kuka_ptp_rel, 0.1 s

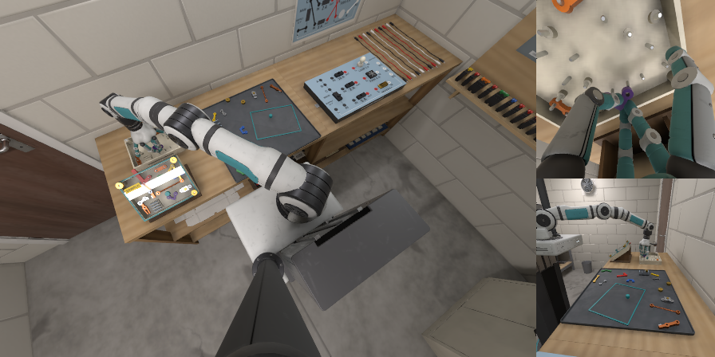R joints -32 76 36 5 76 -156, 653 390 59, -16 -1 -99, -98 -12 16, 4, tips 0 -18 145, 89 -29 145, 5 0 149, -4 5 146, -93 -30 144. Torso joints 765. Base. Camera -8 161 824, 31 -19 -93, -51 -86 0

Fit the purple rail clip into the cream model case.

PTP_REL {A1 -0.04, A2 0.06, A3 0.02, A4 -0.12, A5 0.03, A6 -0.67}
GRIP(3.7)
